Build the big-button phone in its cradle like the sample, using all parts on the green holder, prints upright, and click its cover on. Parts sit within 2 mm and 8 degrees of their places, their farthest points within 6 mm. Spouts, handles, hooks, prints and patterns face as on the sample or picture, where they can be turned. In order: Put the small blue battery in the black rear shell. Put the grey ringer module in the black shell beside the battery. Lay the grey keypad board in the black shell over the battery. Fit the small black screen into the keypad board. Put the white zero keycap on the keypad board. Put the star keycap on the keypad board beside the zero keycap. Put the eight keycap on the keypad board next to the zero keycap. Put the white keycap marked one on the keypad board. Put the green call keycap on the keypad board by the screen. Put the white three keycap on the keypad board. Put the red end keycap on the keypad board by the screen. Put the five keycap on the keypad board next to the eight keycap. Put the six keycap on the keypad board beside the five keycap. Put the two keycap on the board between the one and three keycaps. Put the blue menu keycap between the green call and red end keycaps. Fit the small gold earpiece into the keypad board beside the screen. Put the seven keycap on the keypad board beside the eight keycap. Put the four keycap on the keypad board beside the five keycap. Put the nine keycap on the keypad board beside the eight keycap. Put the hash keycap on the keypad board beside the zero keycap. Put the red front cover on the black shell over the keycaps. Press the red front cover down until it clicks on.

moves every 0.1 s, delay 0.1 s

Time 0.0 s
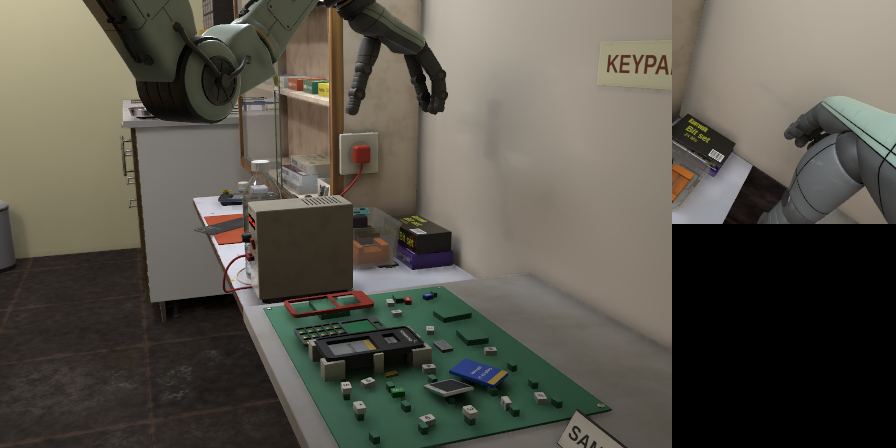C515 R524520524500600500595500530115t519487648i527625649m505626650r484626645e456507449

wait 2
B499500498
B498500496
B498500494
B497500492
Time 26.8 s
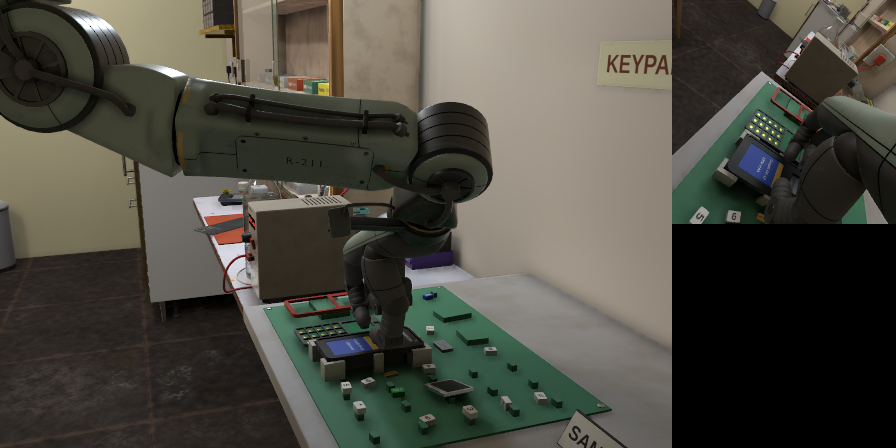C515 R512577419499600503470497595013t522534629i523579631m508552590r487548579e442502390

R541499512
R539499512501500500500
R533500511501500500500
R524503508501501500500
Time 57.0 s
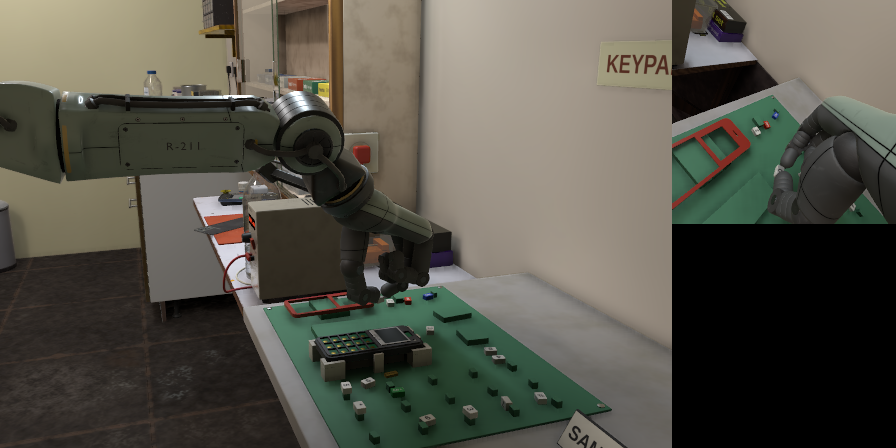C515 R514575439501600504578496563000t522542629i524568631m508553581r487550572e411507391

R491500485500481501500m500500498r500500498
R491500485500481501500
R492501486500481501500m500501498
R492500486500481501500t500505498
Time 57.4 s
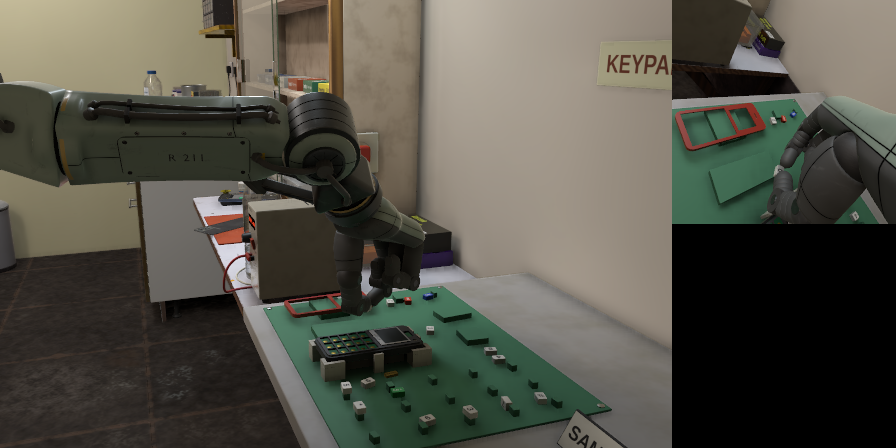C515 R510575433500600505557496582000t523542629i525568631m508553579r487550570e413507391

R491500485500482501500
R492500485500482501500
R492500485500481501500
R491501486500481502500
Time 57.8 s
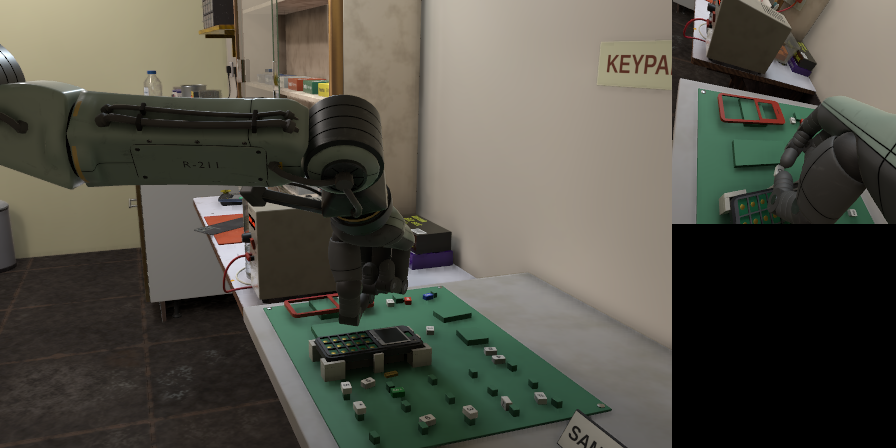C515 R507575426498600505531496595000t522542629i525568631m508554578r487550570e417506391

R491501486500481502500
R491501486500481502500
R492500486499482501500
R492500485499482501500
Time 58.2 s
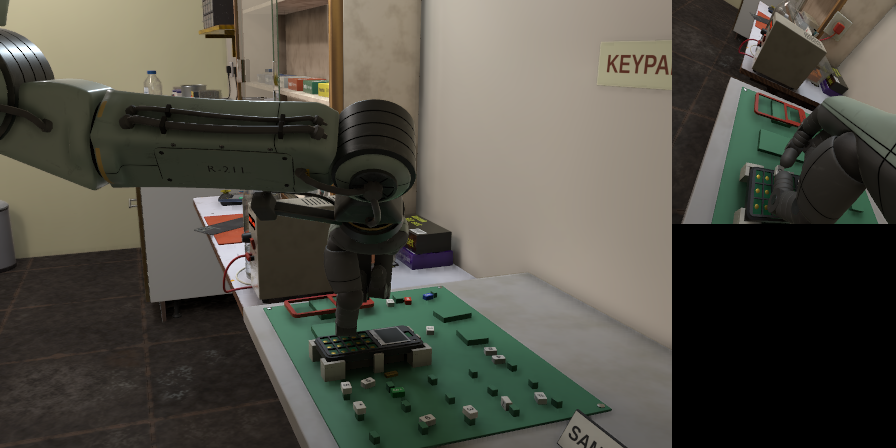C515 R502575420495600505503495600000t522542629i525568631m508554578r487550570e424506390

R493501487499484502500
R495504492499489502500
R497504496500494501500
Rt500503499
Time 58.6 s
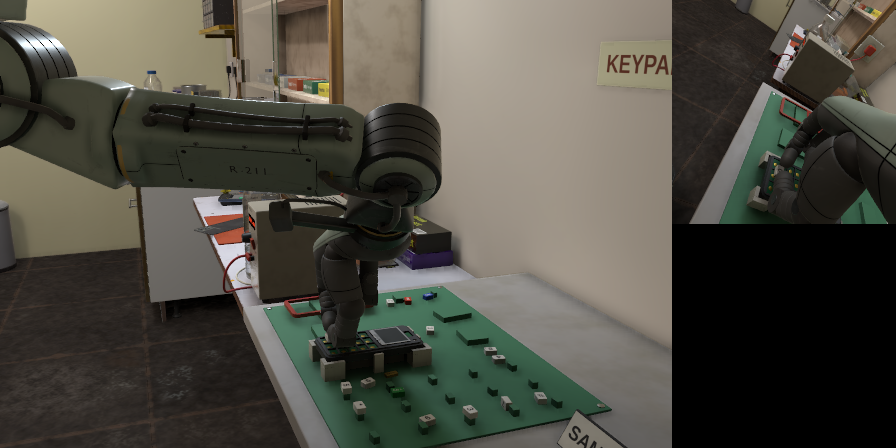C515 R500576415493600503483496598000t522542629i525568631m508554578r487550570e430505389

Ri500497499m500499502r500500501
Rm500499503r500500502
hold
R500501500m500500502
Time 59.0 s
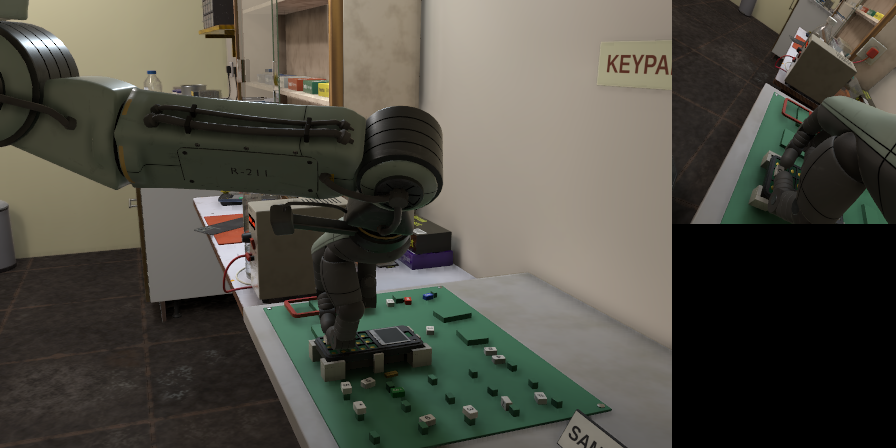C515 R499576415493600503482496598000t522542629i524568632m508553580r487550571e430505389

R500502500501500499500
R500502500
R500502500
hold
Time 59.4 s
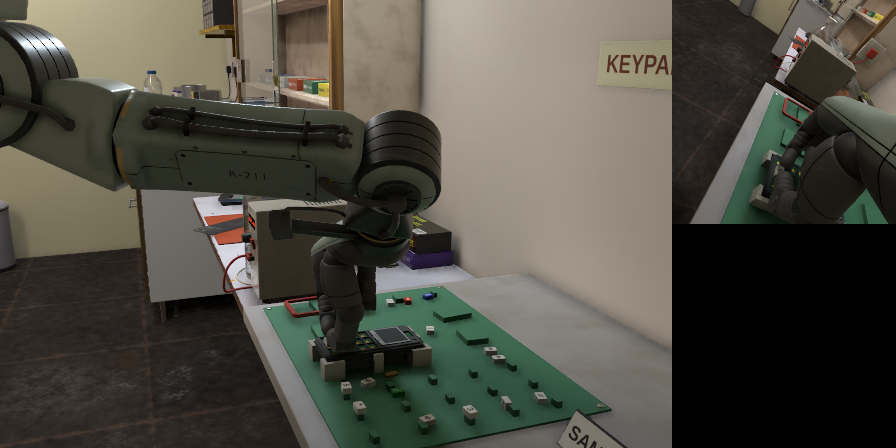C515 R500577415494600504482495598000t522542629i524568632m508553582r487550572e430505389

R500501500
Rt500501499i500498499
Rt500499500i500499500
Ri500501500
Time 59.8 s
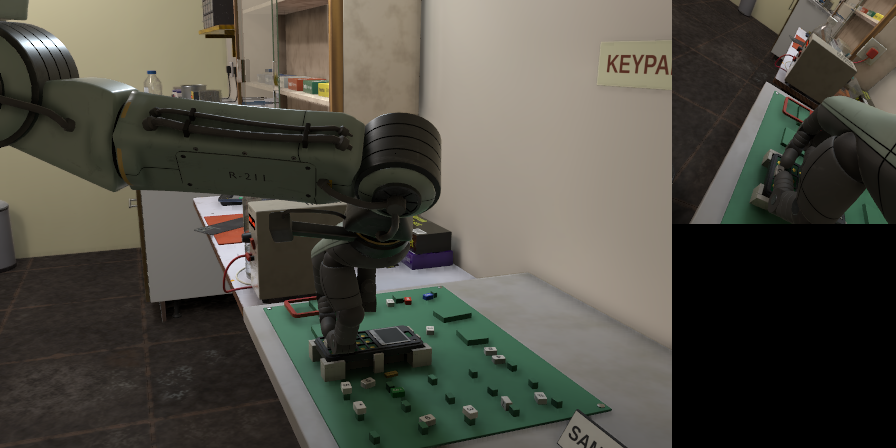C515 R500577415494600504482495598000t522542629i524568632m508553582r487550572e430505389

Rt500499500
Rt500498500i499505500m500500502r500499502
Rt500496500i499506499m500499504r500499505
Rt500497500m500499504r500499506
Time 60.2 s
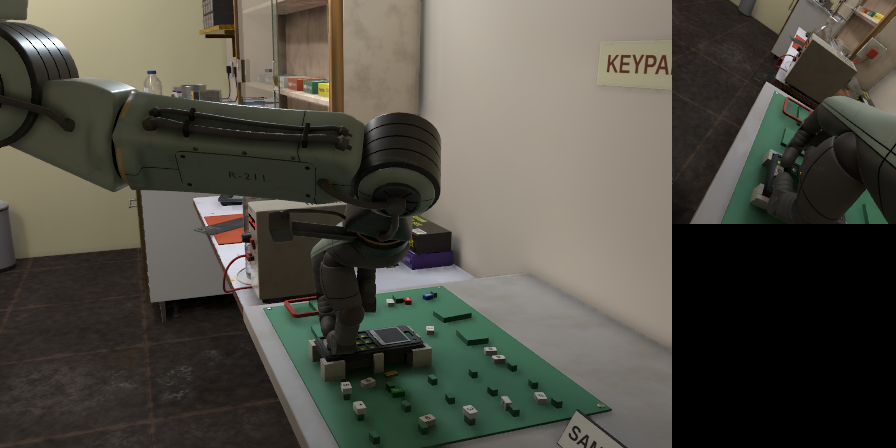C515 R500577415494600504482495598003t522540629i524571632m508553583r487550573e430505389

Rt500499500i500502499m500499504
Rm500500503r500499503
hold
R500499500m500501502
R501498500
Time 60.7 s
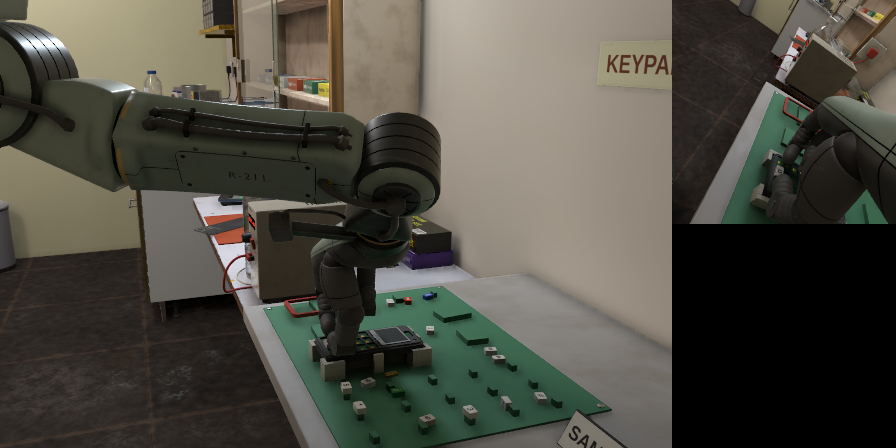C515 R500577415494600504482495598006t522538629i524575630m508552588r487548579e430505389

R500496500
R500494499
R500495499
R500498500
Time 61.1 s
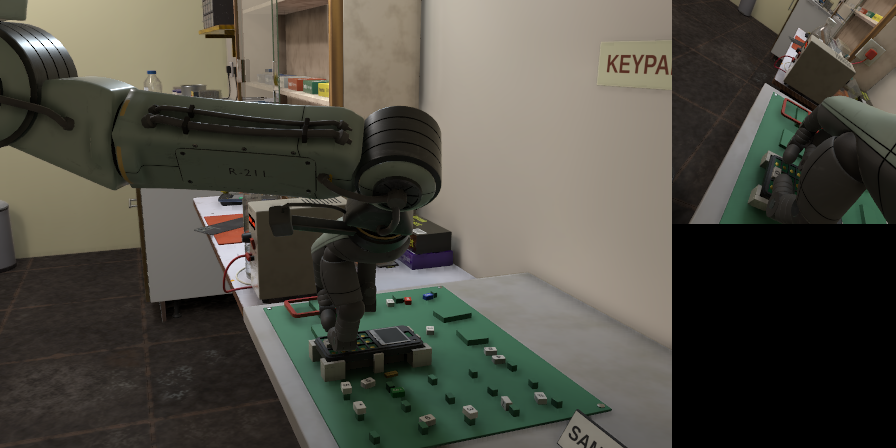C515 R500576415494600504482495598006t522538629i524575630m508552589r487548579e430505389

hold
hold
R501500495
R503500488501499500500
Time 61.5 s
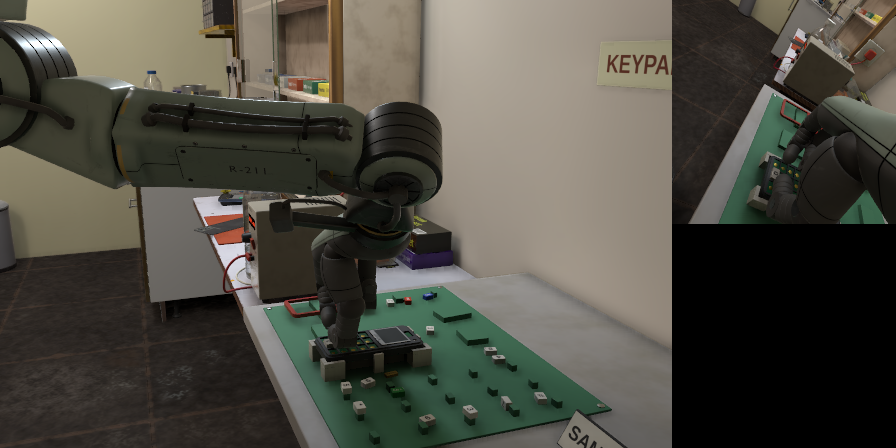C515 R500575415494600504482495598006t522538629i524575630m508552589r487548579e430505389

R506500480502499499500
R509500473503499499500
R511500465504498499500
R511500461504498499500
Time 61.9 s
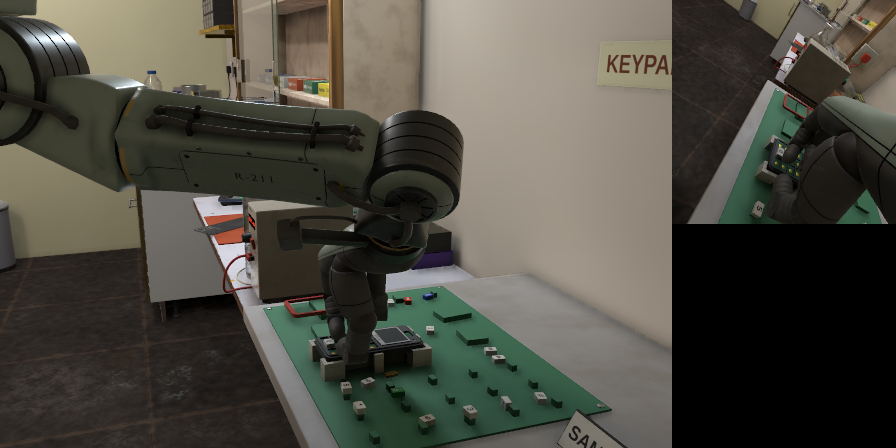C515 R503575405495600508480491598006t522539629i524575630m508552589r487548579e433504387

R511500463503498499500
R509500470502498499500
R506502479501499499500
R503505488
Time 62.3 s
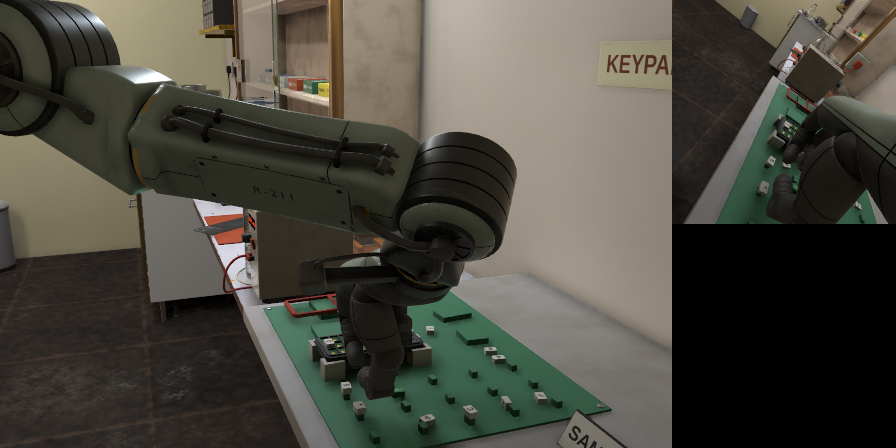C515 R507575391497599514477486596006t522538629i524575630m508552589r487548579e442501381

R501504495500499500500
hold
R501500500
hold
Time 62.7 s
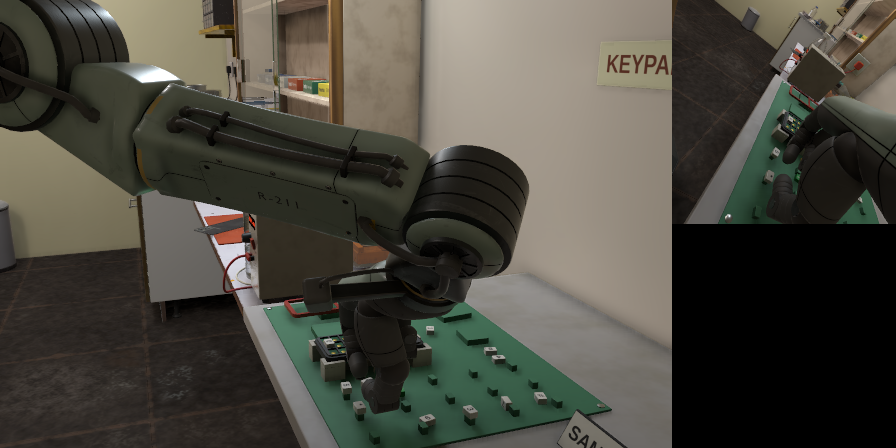C515 R508577388497599514476486596006t522538629i524575630m508552589r487548579e444500379

R500500500
R498502500
R496505500
R496508500
R497510500
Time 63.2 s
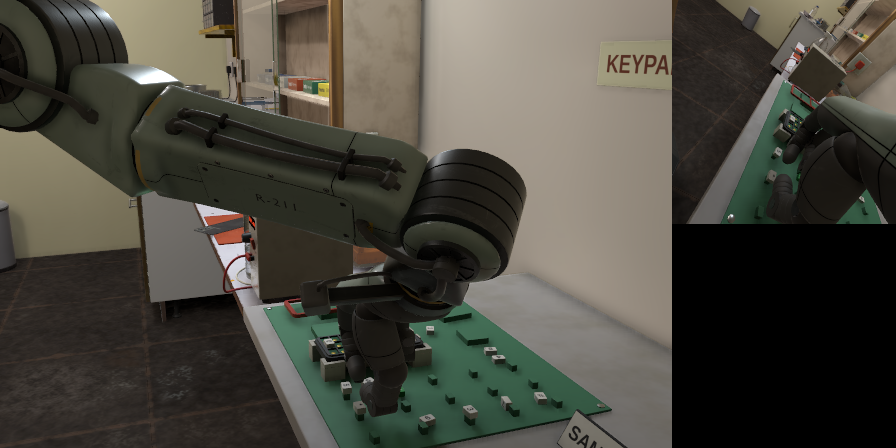C515 R507578388497599514476486596006t522538629i524575630m508552589r487548580e444500379

R499509500
R500507500
R500504500
hold
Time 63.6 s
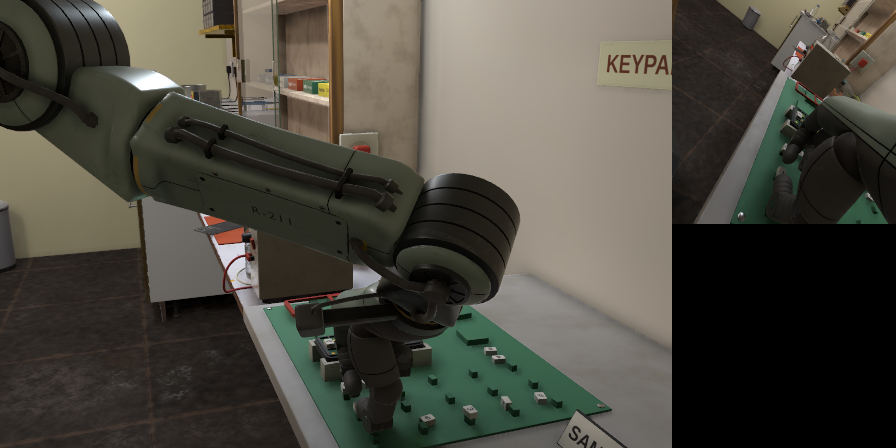C515 R506582388497599514476486596006t522538629i524575630m508552589r487548580e444500379

R500500500
Rt500503500i500497500
Rt500504500i500495500
Rt500504500
Rt500503500i500495500
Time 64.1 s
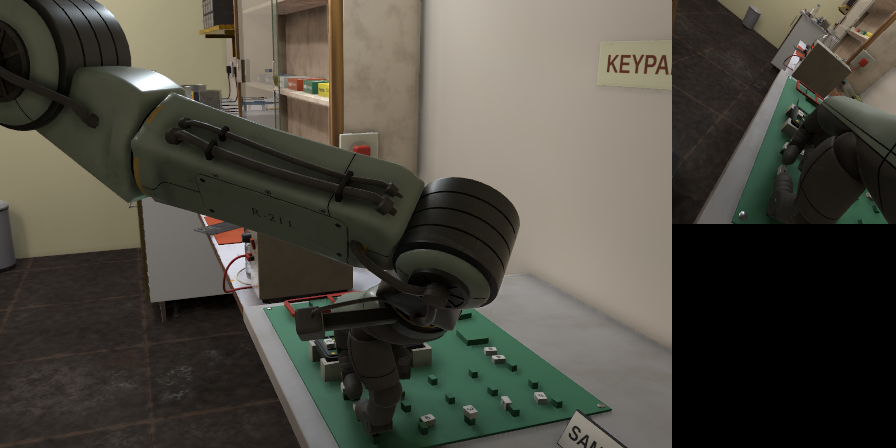C515 R506582388497599514476486596003t522541629i524572631m508552589r487548580e445500378

Rt500503500i500495500
Rt500499499i500499499
Rt501502498i501497498m500500497r500501498
Rm500500496r500500496
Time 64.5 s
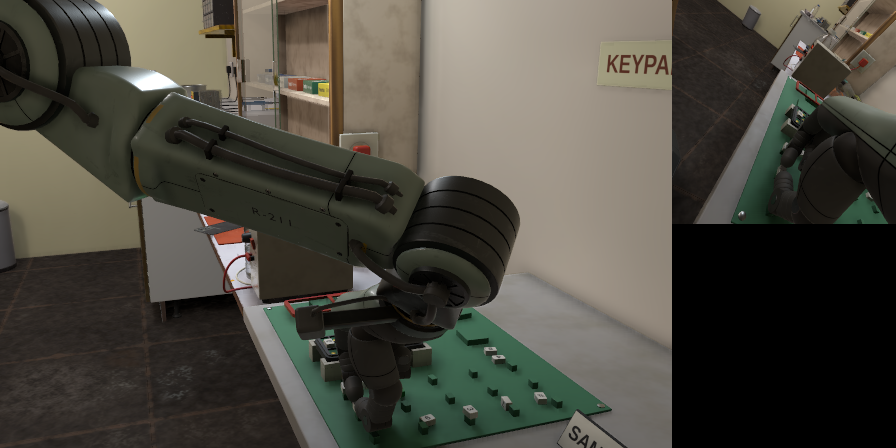C515 R506582388497599514476486596000t522542629i524569631m508552589r487548580e445500378

Rt501504499i501496499
R500498500m500500496r500500497
R500496500i500496498m500500496r500500497
R500495500m500500496r500500497
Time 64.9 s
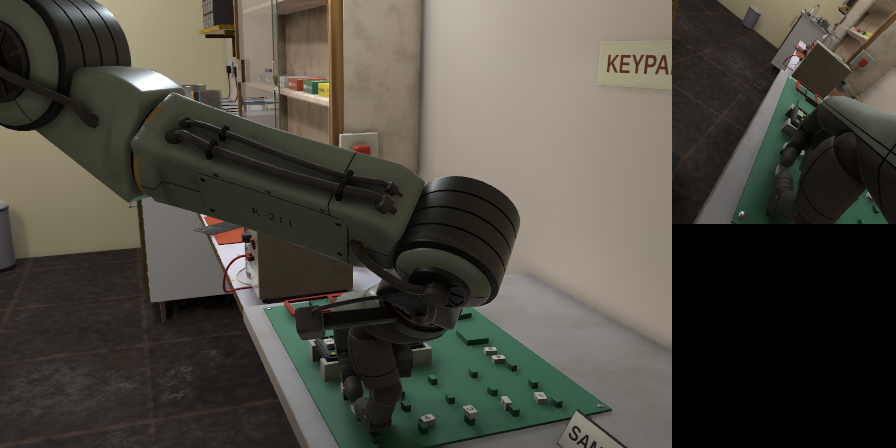C515 R506582388497599514476486596000t522542629i525569631m508553585r487548575e444500379

R500495500m500500496r500500497
R500495500
Rt500504498m500501497r500501498
R500498500
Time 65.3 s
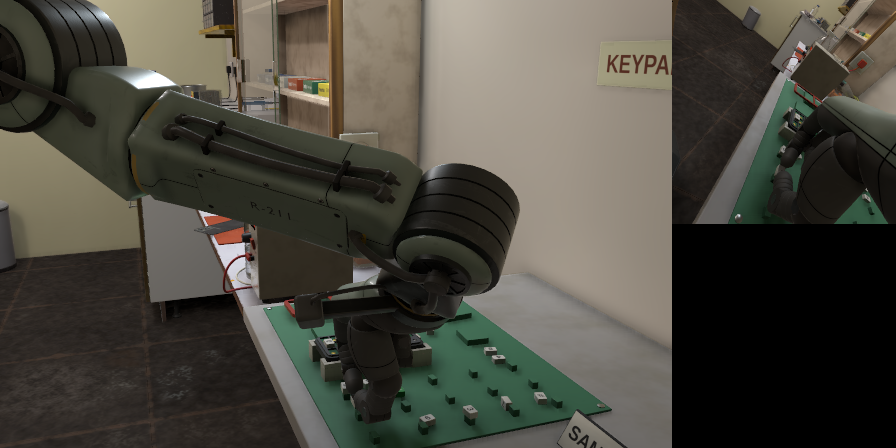C515 R506579388497599514476486596000t522542629i524568631m508553580r487548572e443500379

hold
R500500500r500502499
Rt501503498i501497498
R500498501t500502499i500498499m500499502r500500501
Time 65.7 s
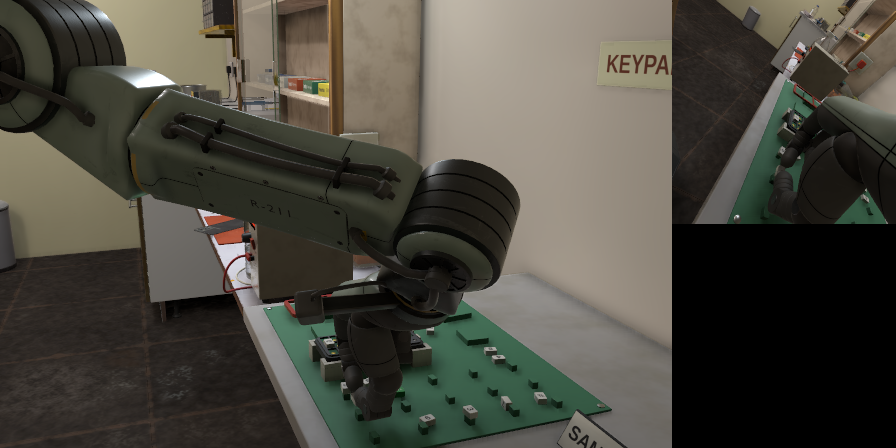C515 R506579388497599514476486596000t522542629i524568631m508554578r487551570e443500379

R499493503m500499503
R497490508r500499502
R496489516499500500500m500500502
R494490526499500501500
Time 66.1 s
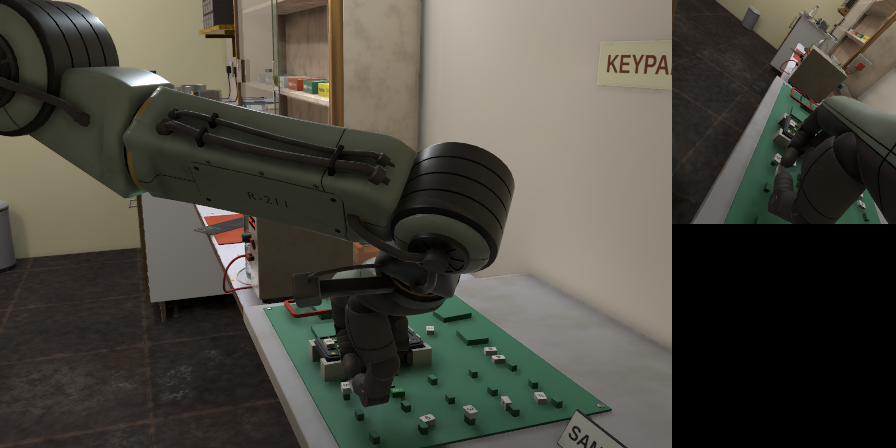C515 R506576391497599513476486596000t522542629i524568631m508553581r487550572e442501380

R491494535
R490498540499500501500
R489500541
R490500537500500501500t501504499i501497499
